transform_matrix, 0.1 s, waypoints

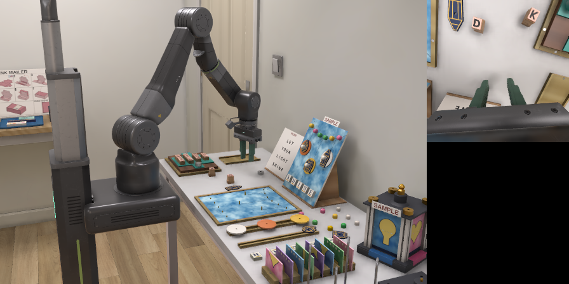R 517 130 71, -1 0 -100, -33 94 0, 35. Base. Camera -217 -1478 653, 33 90 -28, 94 -35 -1
matrix: -0.943 -0.334 -0.008 0.517 -0.334 0.943 0.000 0.130 0.008 0.003 -1.000 0.071; gripper: 0.035
base: 0.000 0.000 0.000

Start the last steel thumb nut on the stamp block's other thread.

matrix: -0.635 -0.772 -0.006 0.555 -0.772 0.635 0.000 0.109 0.004 0.004 -1.000 0.066
base: 0.000 0.000 -0.001
